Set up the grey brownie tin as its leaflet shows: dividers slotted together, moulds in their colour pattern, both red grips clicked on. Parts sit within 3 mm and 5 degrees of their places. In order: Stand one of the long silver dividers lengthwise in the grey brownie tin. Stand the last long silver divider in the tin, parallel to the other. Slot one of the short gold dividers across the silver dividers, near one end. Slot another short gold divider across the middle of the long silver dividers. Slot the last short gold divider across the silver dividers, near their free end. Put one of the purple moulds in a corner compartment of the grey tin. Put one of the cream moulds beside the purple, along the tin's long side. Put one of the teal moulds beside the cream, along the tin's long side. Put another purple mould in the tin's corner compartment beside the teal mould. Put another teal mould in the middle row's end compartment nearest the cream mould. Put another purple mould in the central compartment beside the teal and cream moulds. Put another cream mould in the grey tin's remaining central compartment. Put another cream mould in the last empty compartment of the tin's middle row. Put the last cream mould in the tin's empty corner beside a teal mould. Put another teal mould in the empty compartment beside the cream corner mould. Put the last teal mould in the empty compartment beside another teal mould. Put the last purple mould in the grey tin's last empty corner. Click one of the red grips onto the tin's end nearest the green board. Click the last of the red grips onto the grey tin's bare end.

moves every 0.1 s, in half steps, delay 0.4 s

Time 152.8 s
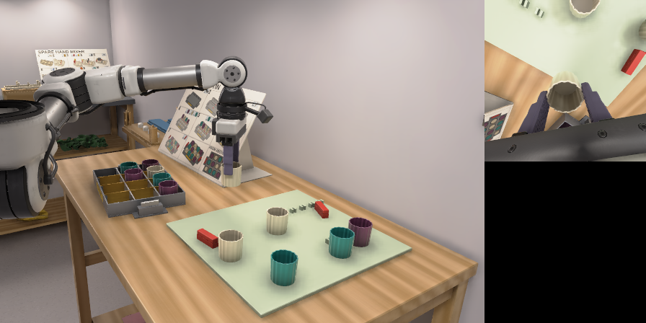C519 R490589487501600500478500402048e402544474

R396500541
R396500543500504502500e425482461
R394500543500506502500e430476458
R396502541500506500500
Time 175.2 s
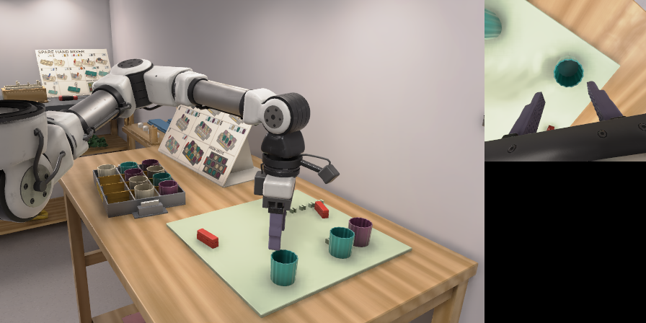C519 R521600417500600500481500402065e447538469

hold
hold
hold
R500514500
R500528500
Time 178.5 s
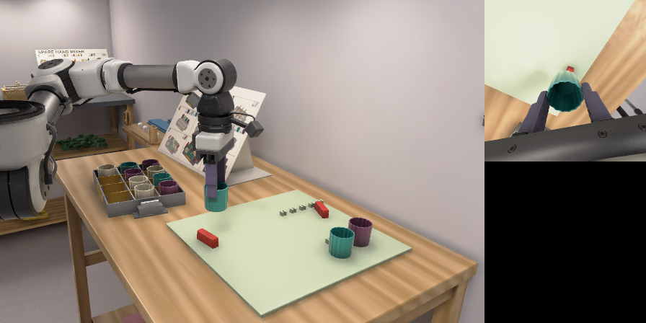C519 R484588451501600500476500403048e397540473

R417500579e418492458
R417500577502502502500e430484456
R417498577502502502500e437502461
R417500577500504500500e443514465
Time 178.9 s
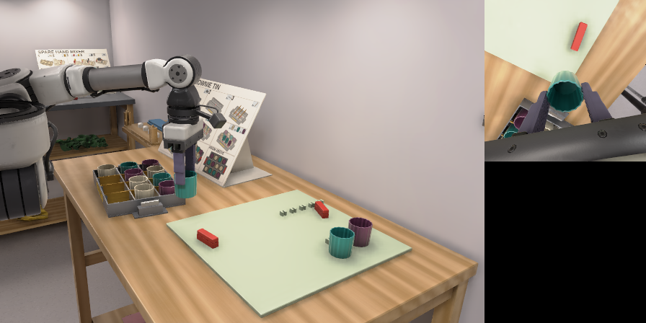C519 R466588467501600499474500403048e377545467

R417500579e451508466
R415500577500502500500e459484463
R415500577502502502500e466482466
R417500577502502502500e473494473
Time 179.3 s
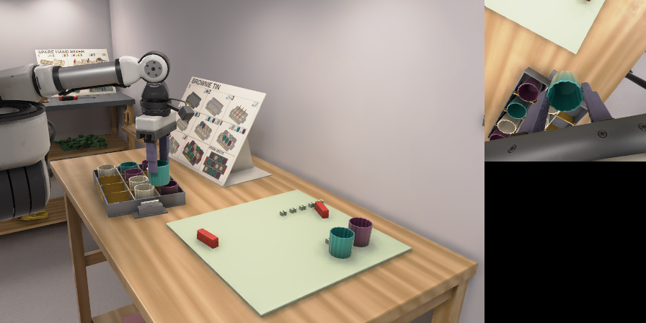C519 R448588483500600500472500404048e363545458

R417500577
R418502574500504500500
R424512570
R433522563502502502500
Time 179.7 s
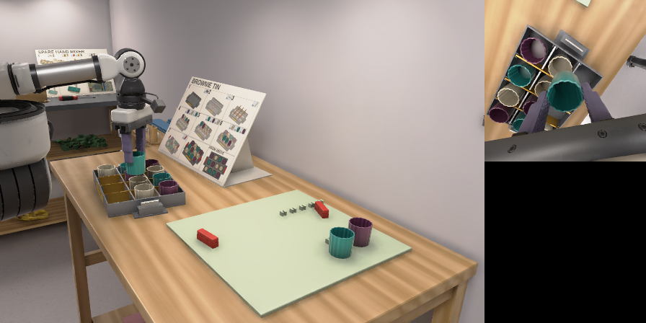C519 R430588499500600500470500404048e355543451

R455532542
R476536521
R493524507
hold
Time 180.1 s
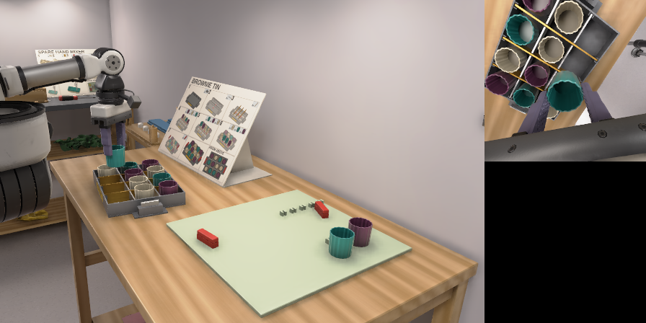C519 R414590514501600499469500405048e353546450

R502500500
hold
R502502500
R500514500
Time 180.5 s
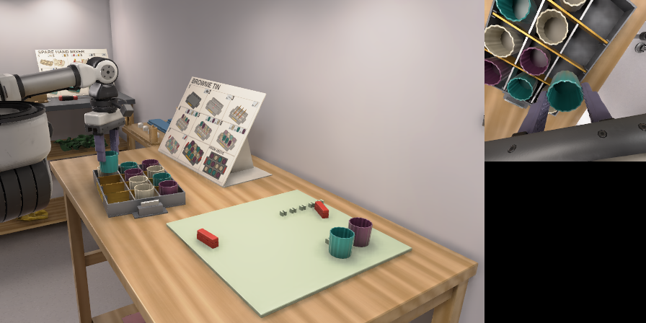C519 R411595517500600500468500405048e352549450

R500530500
R500544502
R500548502
R500544500
R500538498
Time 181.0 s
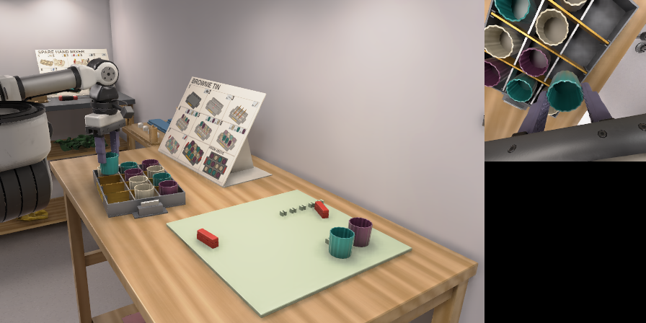C519 R411598517500600500469500405048e352550450

R500530500
R500520500500500500511
R500510500
hold
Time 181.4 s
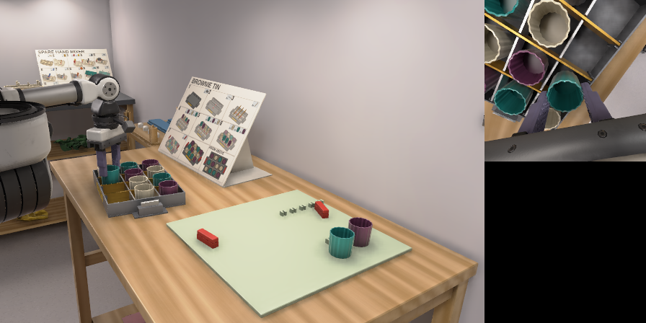C519 R411608517500600500469500405048e352555450

hold
hold
R500500500
hold
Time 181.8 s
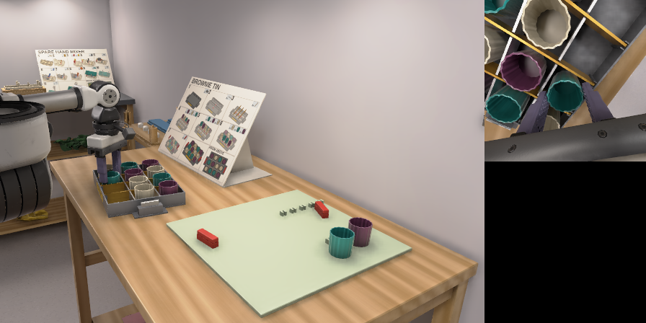C519 R411610517500600500469500405059e352556450

hold
R500478500
R504456498
R527440487500498500500
R553438471500496500500
R578456458500494500500
R593478450500494500500
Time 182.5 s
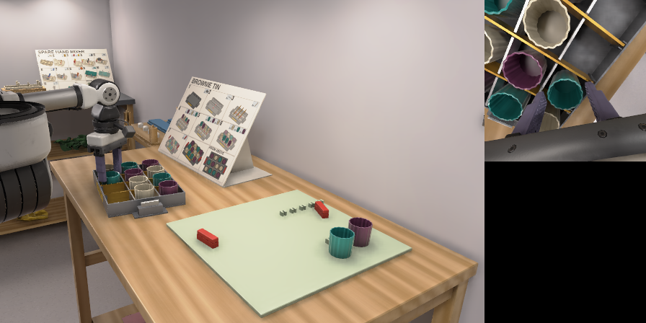C519 R411606517500600500469500405059e352554450

R598494446500494500500
R598500446500494500500
R598500448500492498500
R598500448498492498500
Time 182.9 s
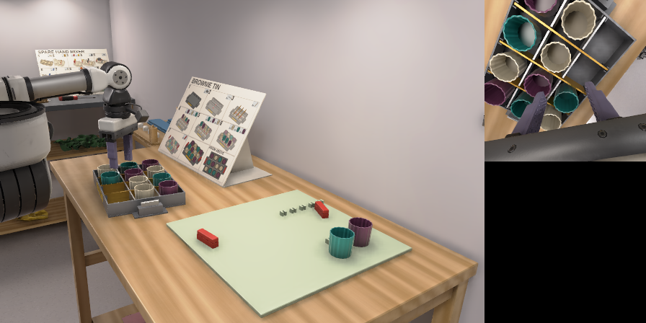C519 R426597509500600500472500404059e356548453

R598500446498494498500
R598500446500494500500
R598500448500492500500
R598500448500492500500
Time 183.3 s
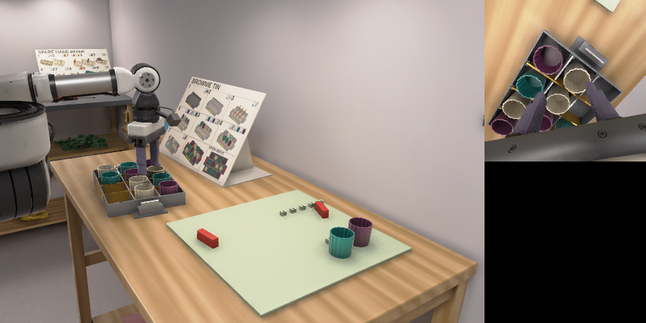C519 R447596498500600500477500403059e366546460

R598502446500494498500
R598500446500494498503
R598500448500494500500
R598500448500492500500
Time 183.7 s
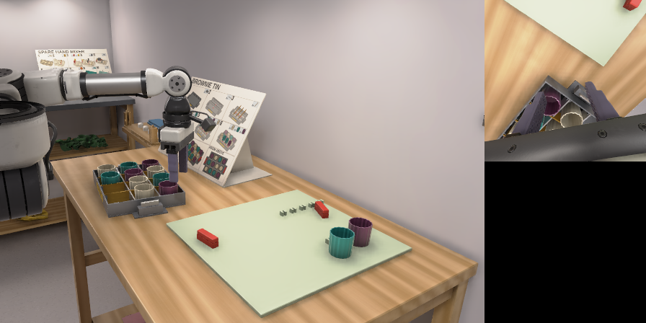C519 R468597487499600500483500402059e380543468

R598500446500492498500e597502518
R598500448500494498500e596500512
R598500448500494498500e599498506
R598500448500492500500
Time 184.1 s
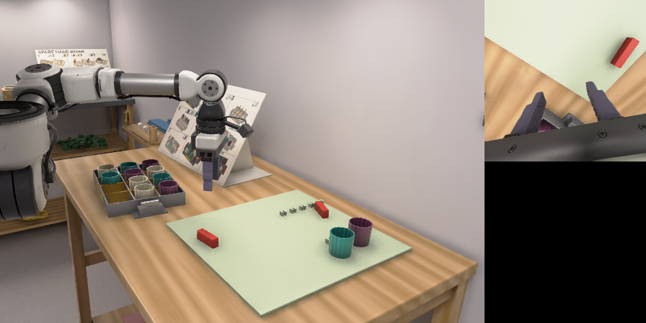C519 R489597475499600500488500401062e400541473

R598500446500492500500
R598500448500494498500
R596500448500494498500
R596498448502494498500
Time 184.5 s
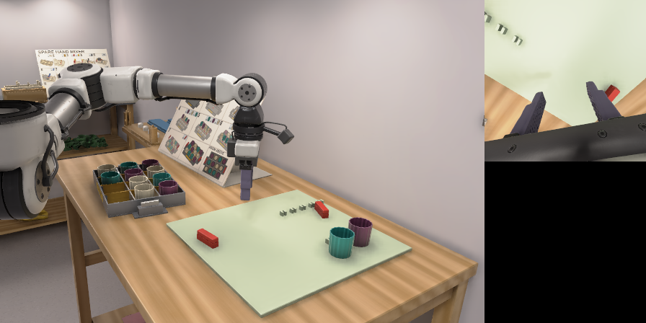C519 R510597464500600500493500400062e421541475

R598500446502492498500
R596502448500492498500
R591508451500494500500
R582516458502496500500
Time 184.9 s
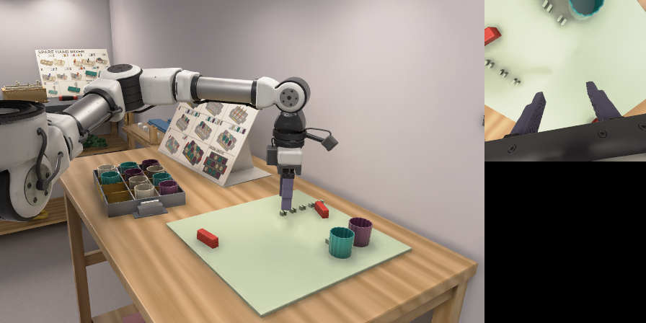C519 R531597453500600500498500400062e443540471

R559526469502496498500
R532530484
R511522495
hold
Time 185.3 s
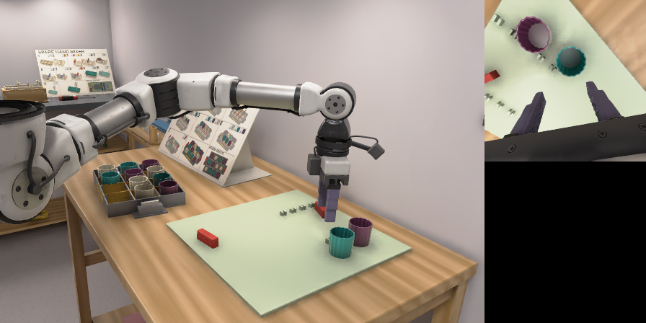C519 R550598442499600500503500400062e463542462

hold
hold
R500516502
R500530502
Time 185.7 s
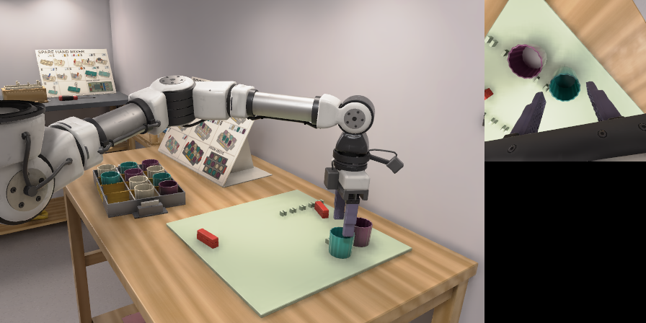C519 R555603440500600500504500400062e467544460

R500532502
R500526500500500500480
R500516500
hold
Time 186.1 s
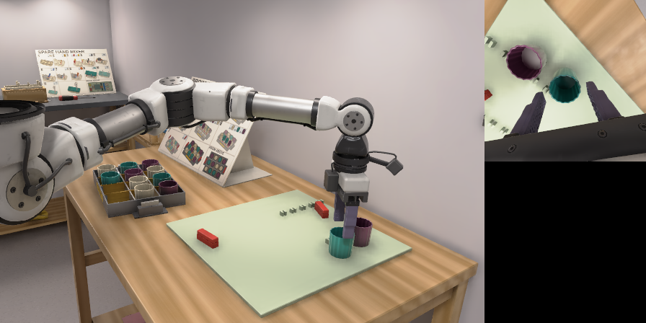C519 R555606440501600500504500400062e467546460

R500502500
hold
hold
hold
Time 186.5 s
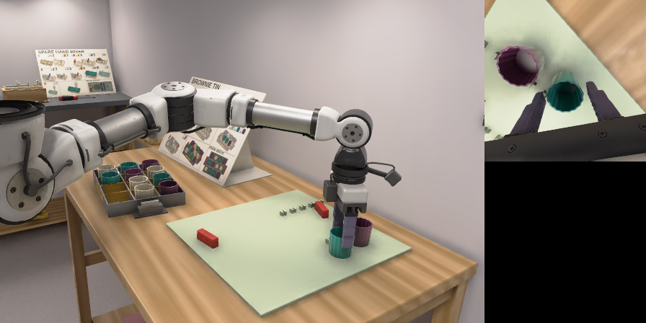C519 R555609440501600500504500400062e467547461

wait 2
R500478500
R500456500
R500434500
R496426502
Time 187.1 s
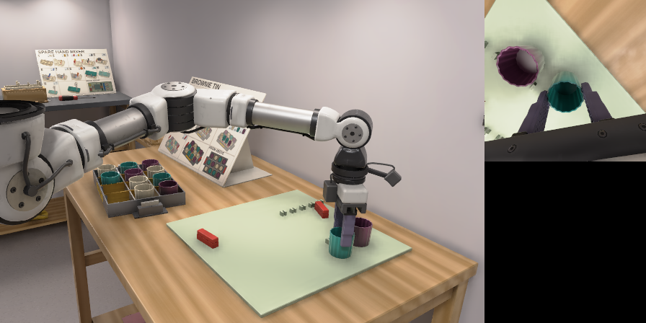C519 R555609440501600500504500400048e467547461

R477428511
R452440522500504502500
R427460533498506500500
R412480541498506500500
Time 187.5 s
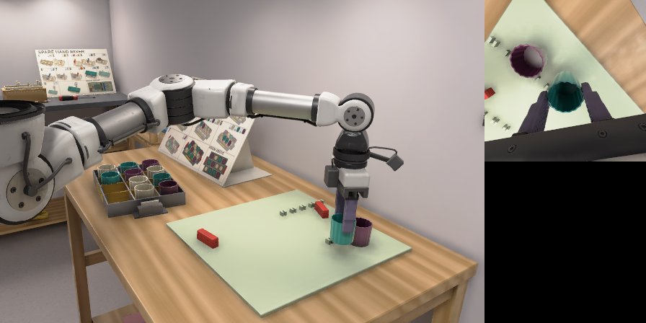C519 R554597440501600500504500400048e466541460

R403492546498508502500
R397498547500508502500
R395502547500508502500
R395502547498508500500
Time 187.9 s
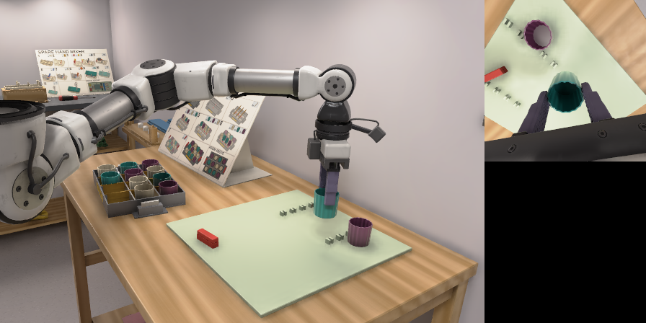C519 R541588447501600500500500400048e452536466

R397502549498508500500
R397500549500508502500e395514513
R397500547500508502500e396514505
R397500547500508500500
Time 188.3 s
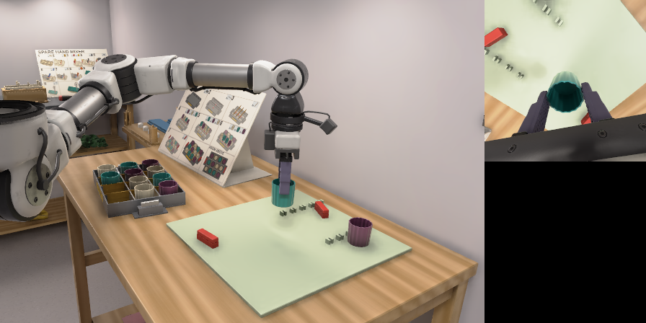C519 R519588456501600500494500400048e430536473

R397500549498508502500
R397500549498508502500
R397502549500508500500
R397500547500508500500
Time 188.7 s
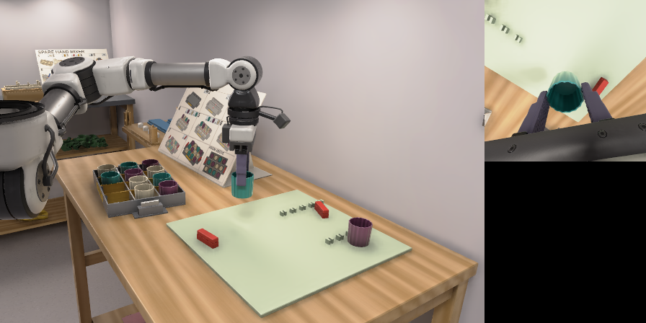C519 R497588467501600500488500401048e407538474

R397498547500508502500
R397500547500508502500
R399500549500508500500
R399500549500508500500
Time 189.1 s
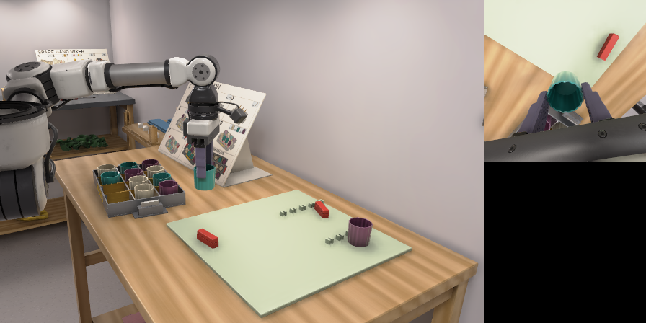C519 R475588477501600500482500402048e385541469

R397500549500506502500
R397500547500506502500e435488449
R397500547500508500500e441484449
R399502547500508500500
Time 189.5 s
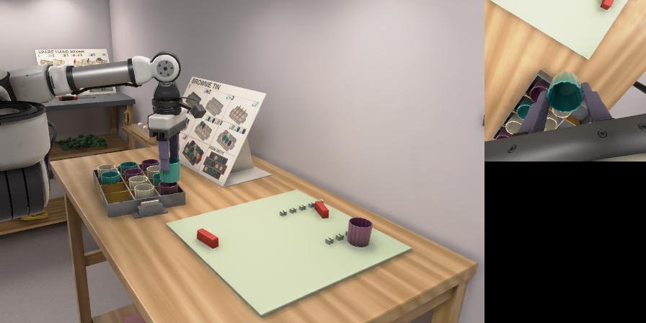C519 R453588487501600500476500403048e368545461

R407512544500508500500
R418524538500506502500
R445532527
R471534514500502500500
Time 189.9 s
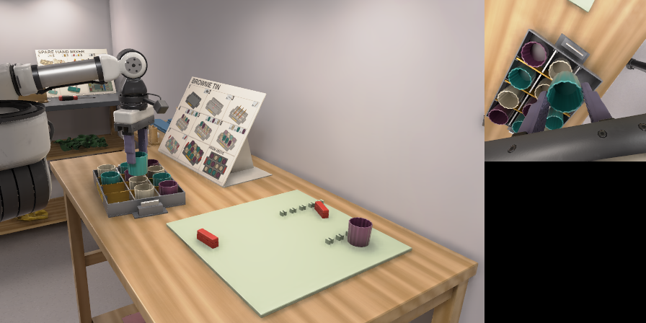C519 R431588497501600500471500404048e355544451

R489522505
hold
hold
hold
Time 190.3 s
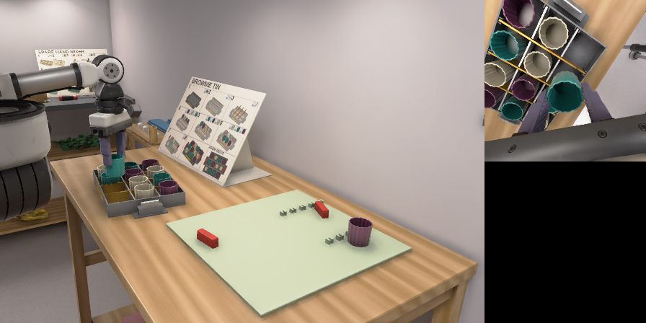C519 R419594503501600499468500405048e349549447

R500516500
R500532500502500502500
R500544500
R500548500
R500544500
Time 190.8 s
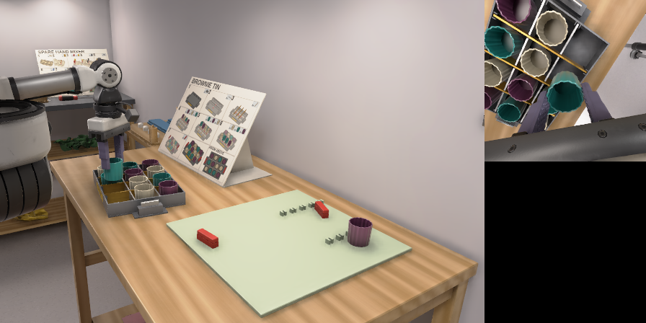C519 R418595503501600499468500405048e349550446

R500538500
R500530500
R500522500500500500511
R500510500
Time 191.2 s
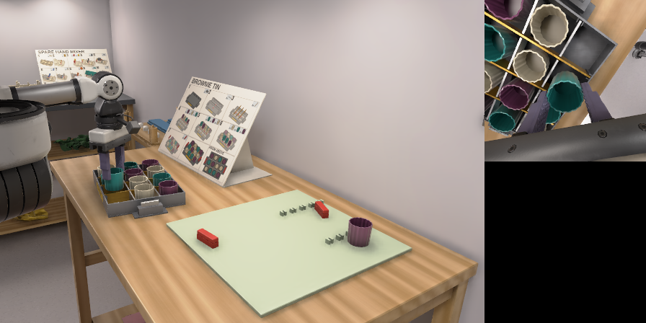C519 R418605503500600500468500405048e348554446

hold
hold
hold
hold
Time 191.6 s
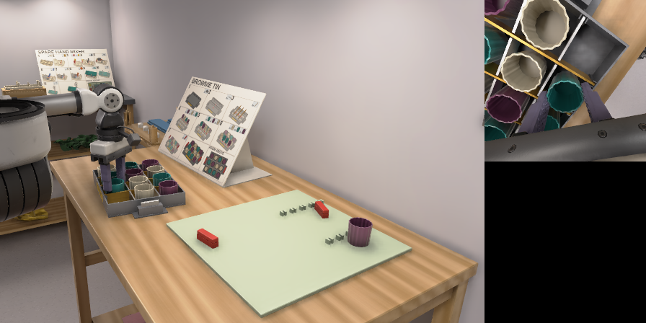C519 R418610503500600500468500405048e348557446

hold
hold
R500478500
R504456500
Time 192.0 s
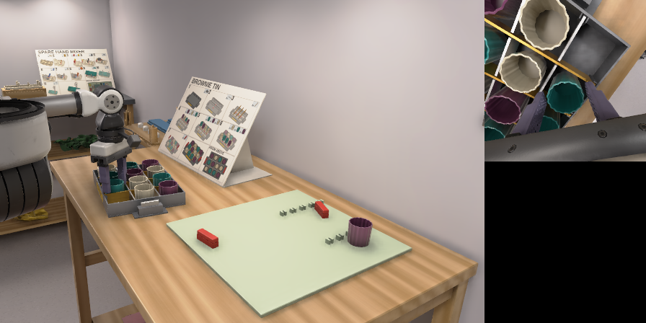C519 R418611503500600500468500405059e348557446

R527440493
R554440481
R579456472
R593478467
R601494466
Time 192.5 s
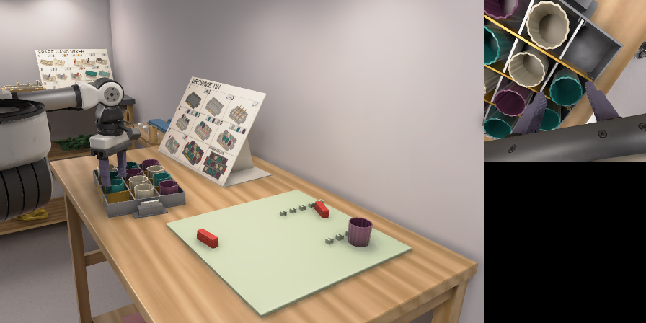C519 R422601502500600501468501405059e349553447

R603498465
R602500463
R602500463500502498500
R603500465
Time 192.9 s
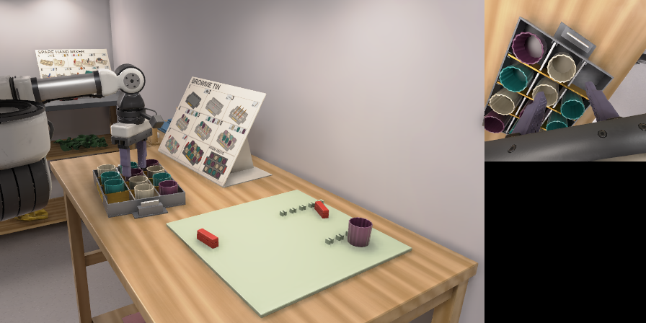C519 R439597496500600501468501405059e359548456

R603500465
R603500465
R603500465
R603500465
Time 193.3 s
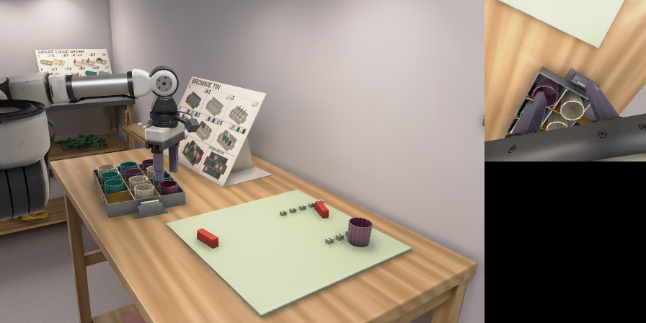C519 R461597488500600500467500406059e374546465

R602500463500502500503
R602500463
R603500465
R603500465
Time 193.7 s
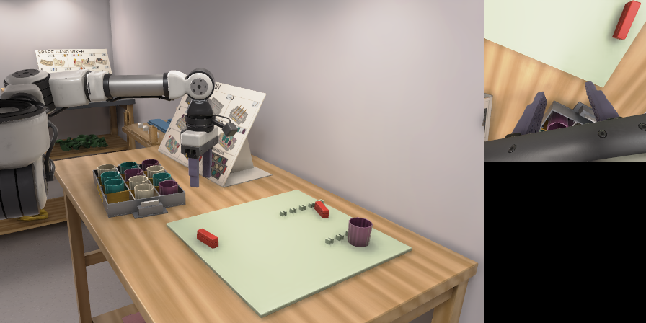C519 R483597481500600500467500406059e393544473

R603500465
R603500465
R603500465
R603500465
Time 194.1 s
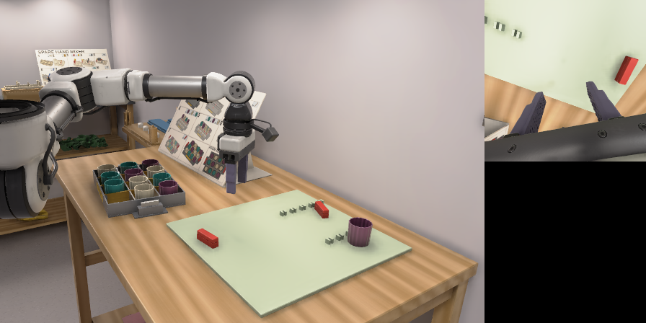C519 R505597473500600500466500406062e415543476

R603500465502502498500
R603500465
R603500465
R603500465
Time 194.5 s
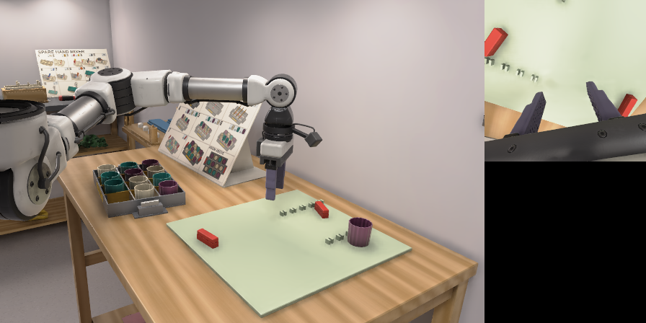C519 R527597466500600500466499406062e437543473

R601500466
R595508468
R583518474
R558526483
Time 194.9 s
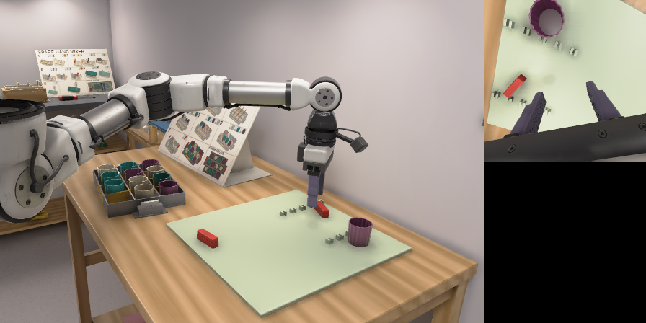C519 R548597458500600500466500406062e459544465

R533530492
R514520498
hold
hold
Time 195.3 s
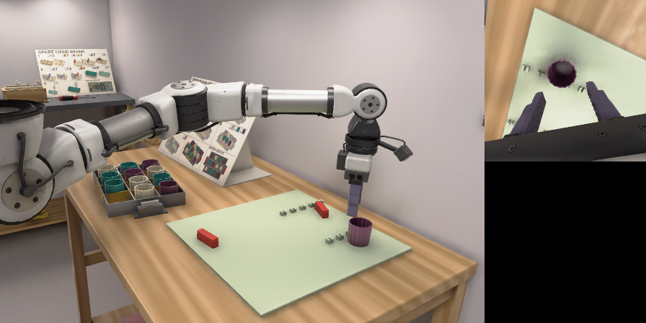C519 R565600452500600500466499406062e476547454

hold
R500500500500502500500
R500504500
R500516500
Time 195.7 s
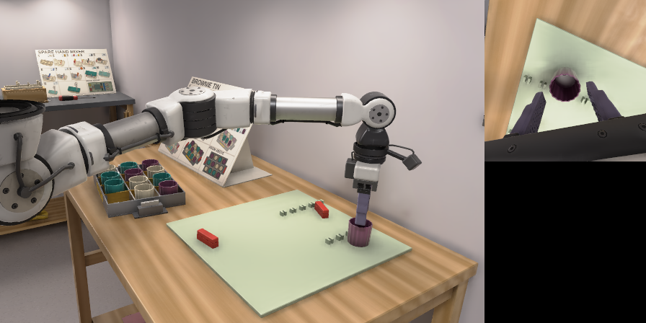C519 R567603452500600500466500406062e477548453

R500530500
R500532500
R500526500500500500480
R500516500
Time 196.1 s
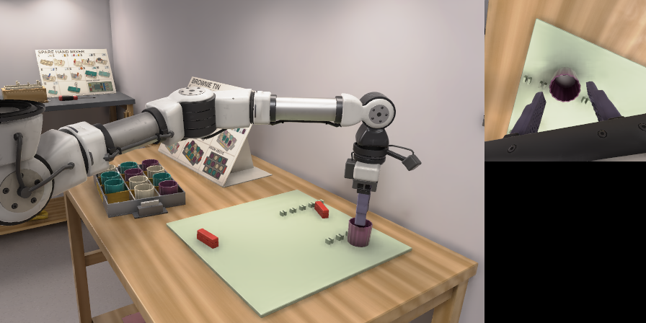C519 R567604452500600500465500406062e477549453

R500508500
hold
hold
hold
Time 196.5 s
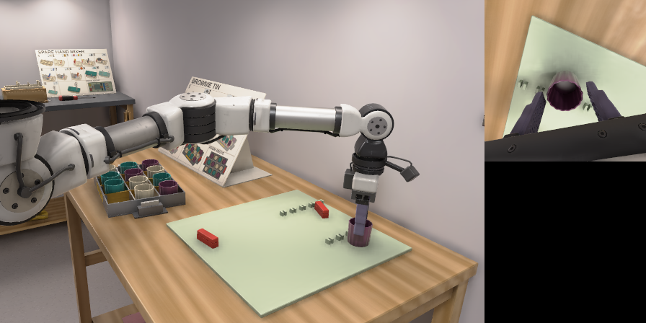C519 R567610452500600500465500406062e477552453

hold
hold
hold
R500478500
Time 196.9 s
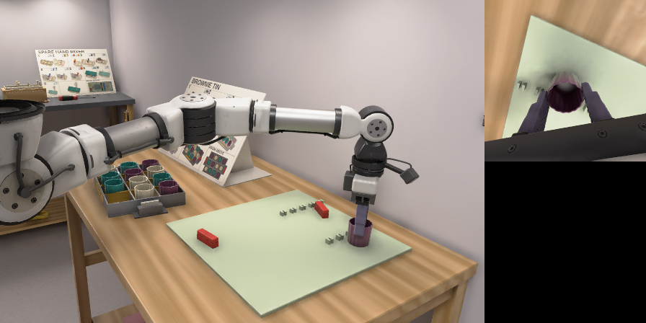C519 R567610452500600500465500406048e477552453

R500456500
R500436500
R496428500
R477430507
R453440514
R426460519
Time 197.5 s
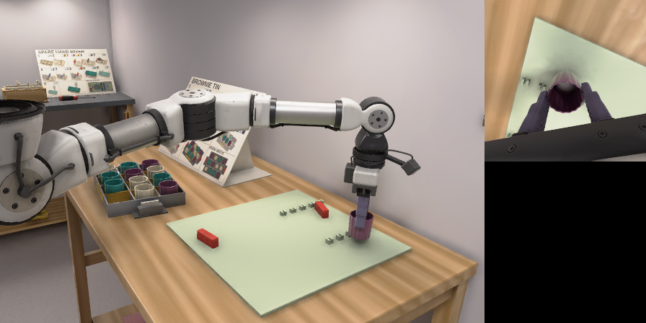C519 R567602452500600500465500406048e477548453

R408478523
R396492527498498502500
R394498527
R392502527e397502545
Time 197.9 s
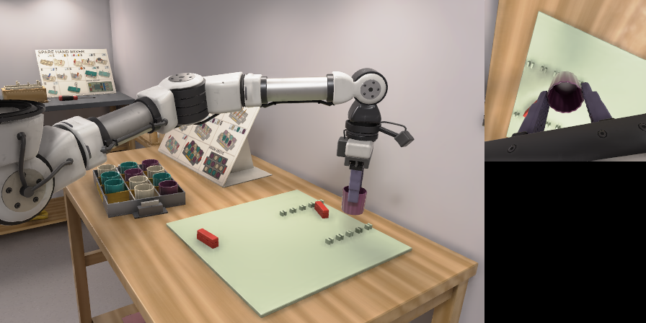C519 R558589454501600500465501406048e468541458

R391502527
R391502527
R392500527
R392500527498498500500
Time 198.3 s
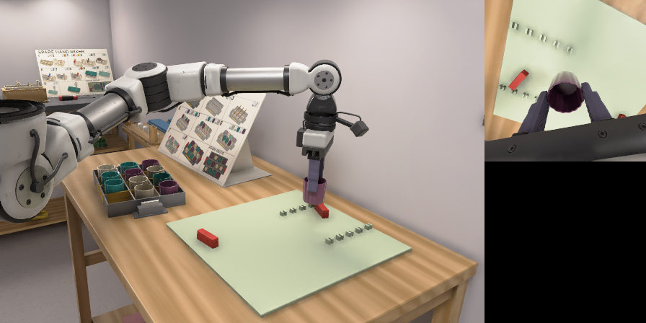C519 R536588460500600501465501406048e447539469

R392500527
R391502527
R391500527
R393500529
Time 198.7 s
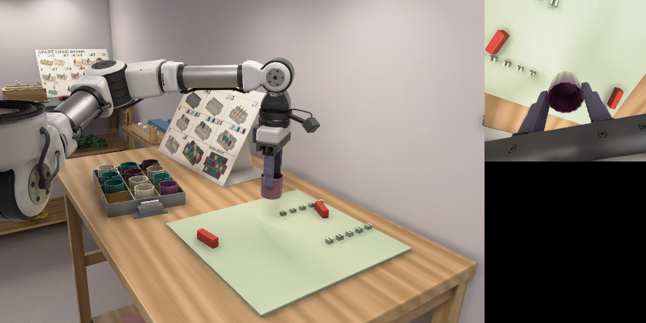C519 R513588466501600500466501406048e424539474

R393500529
R392502527
R392500527498498502500
R393500529
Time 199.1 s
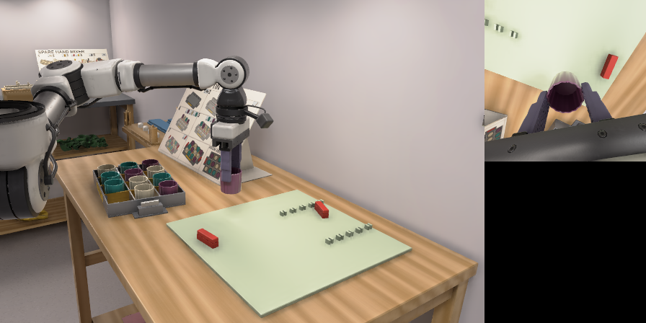C519 R490588472501600500466501406048e400540473

R393500529e404520459
R392500527e410522455
R392500527
R392500527e418498439
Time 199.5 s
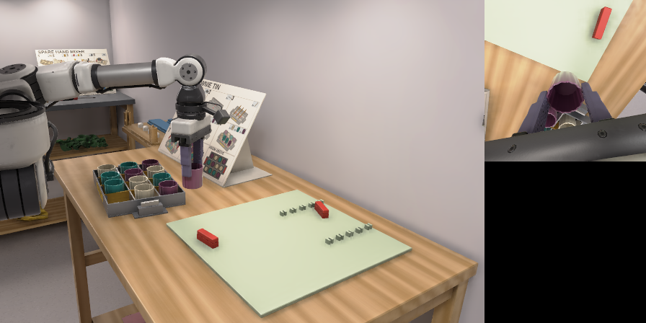C519 R467588478500600500467500406048e379542467

R395502529e426484435
R402512526e436492439
R414522523500498500500
R441530515
